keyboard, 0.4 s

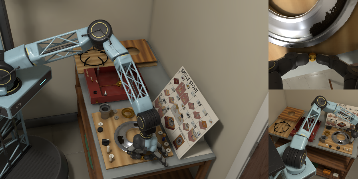R 139 1228 903, 1 100 0, 100 -1 -5, 14, tips 0 -21 158, 30 116 164, 0 16 160, -30 115 165. Base. Camera 1247, 5 65 75, 100 -8 0

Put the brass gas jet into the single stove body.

> a1 r26 x14 index 0 -6 3 ring 0 -6 3
